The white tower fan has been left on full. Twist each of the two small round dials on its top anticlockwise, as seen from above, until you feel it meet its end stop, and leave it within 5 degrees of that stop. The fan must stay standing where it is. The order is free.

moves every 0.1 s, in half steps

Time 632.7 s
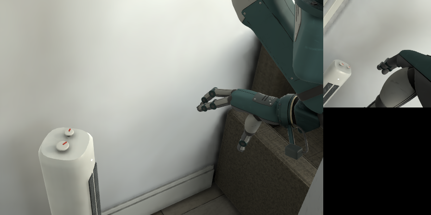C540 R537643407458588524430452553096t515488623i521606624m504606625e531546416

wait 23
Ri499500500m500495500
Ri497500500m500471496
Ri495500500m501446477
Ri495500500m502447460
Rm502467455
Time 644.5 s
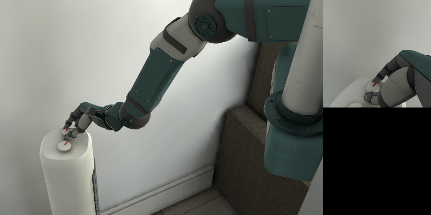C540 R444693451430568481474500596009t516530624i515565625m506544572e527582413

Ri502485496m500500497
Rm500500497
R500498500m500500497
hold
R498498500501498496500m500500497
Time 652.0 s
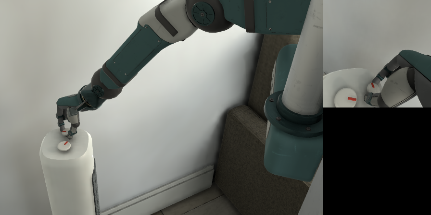C540 R443693451485598485430500571011t516529624i515565625m507545563e525577412

R498498498512478489500
R498498498511482492500
R500500498507488494500t499509498
Rt499510498i502489497
Rt499512497i502487496
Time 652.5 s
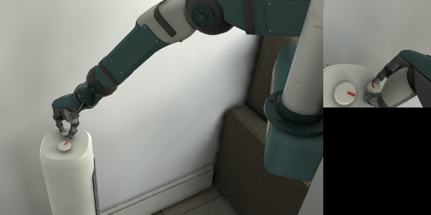C540 R443693451493599491421500561011t516529624i515565626m507545563e525578411

Rt499513496i503485495
hold
R500498500t500506499i501494499
Rt500499500i499501500
Rt500497500i499503500
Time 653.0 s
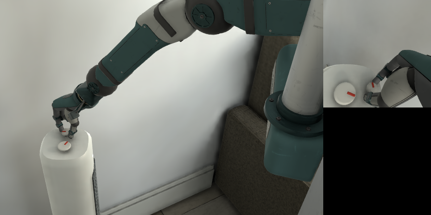C540 R443692451493599491421500561011t517529624i515565626m507545563e525577411

R500496500t500495500i500505500
R500488500496504503500t499494500i500506500m500500502
R502478500493510506500m500498507
R504474499489518508500i500502500m499499509
R506474499486524513500t499498500i500501500m499499507
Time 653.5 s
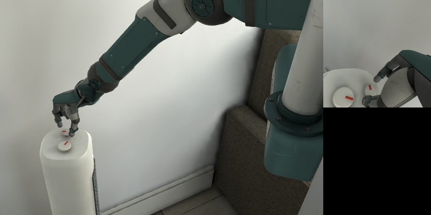C540 R443689451489599488426500567020t516522624i515572626m507543569e525572412

R511480496485528515500m500500505
R518484490485528517500t499498500i500501500m500500502
R523486483486528519500t499497500i500502499m500500502
R528486478484526522500
R532488475484526522500t500498500i500502500
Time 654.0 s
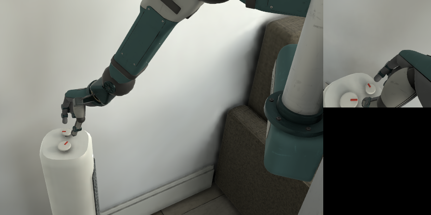C540 R447684448468593479445500583024t515519624i515574625m506543573e524563413

R532488475486524523500
R528488478486522523500t500499500
R523492481488520523500
R514496487491514518500
R509500492495510513500
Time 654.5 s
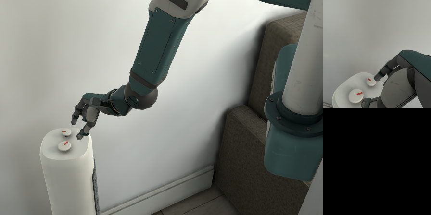C540 R453681443447581477461500592026t515518624i515576625m506543574e524559413

R504500497496506509500
hold
R500500500
hold
hold
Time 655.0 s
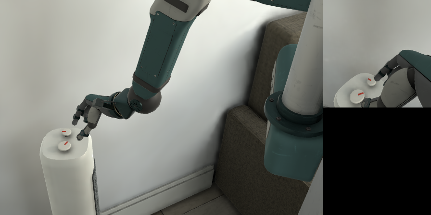C540 R453681442443579478464500593026t515518624i515576625m506543574e524560412

R493508497498500502500
R484518493497502507500
R477526488496502509500
R473528487496502511500
R473528487496502511500
